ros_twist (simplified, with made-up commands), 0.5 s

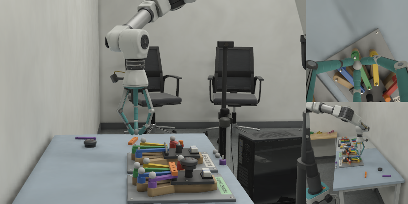R 435 -406 106, -1 0 -100, -99 10 1, 16, tips 0 -13 199, 13 7 198, -13 8 198. Base. Camera 1352 867 458, -60 -78 -16, -79 61 0

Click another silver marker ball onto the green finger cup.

twist: {linear: {x: 0.002, y: -0.001, z: -0.003}, angular: {x: 0.00, y: 0.00, z: 0.00}}
gripper: {position: 0.001}
thumb: {thumb_x: 0.000, thumb_y: 0.000, thumb_z: 0.000}
index: {index_x: 0.000, index_y: 0.000, index_z: 0.000}
middle: {middle_x: 0.000, middle_y: 0.000, middle_z: 0.000}
cmd_vel: {linear: {x: 0.000, y: 0.000}, angular: {z: 0.000}}
